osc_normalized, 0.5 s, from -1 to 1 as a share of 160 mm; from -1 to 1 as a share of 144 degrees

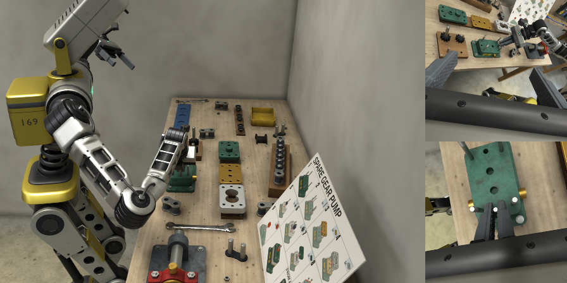R 374 -73 80, 15 54 -83, 96 -26 1, 6. L 218 272 349, 54 -70 -47, -59 -71 37, 110. Base. Camera 169 -1272 826, 23 85 -47, 97 -24 2

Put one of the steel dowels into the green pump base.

[0.007, 0.007, 0.095, 0.000, 0.000, 0.000, 0.99, 0.000, 0.000, 0.000, 0.000, 0.000, 0.000, -1.00, 0.000, 0.000, 0.000]
